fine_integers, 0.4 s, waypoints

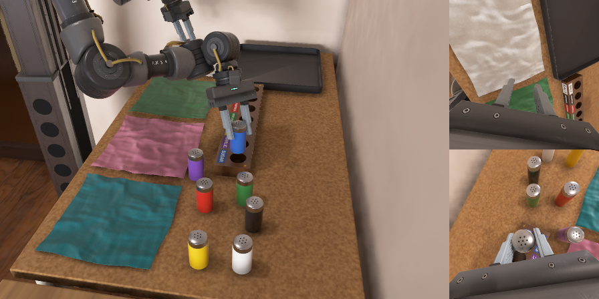R 520 -404 117, 22 -45 -87, -89 -46 1, 39. L 337 162 134, 34 -5 -94, 74 -61 30, 40. Base. Camera 503 -1211 677, -2 80 -61, 100 3 0
52007,-40420,11690,23863,-14558,6295,3886,33724,16192,13359,26207,12787,4245,4001,0,0,0

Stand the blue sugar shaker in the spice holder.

51995,-40485,9753,23870,-14546,6384,3408,33671,16124,13410,26204,12788,4251,4001,6,0,1
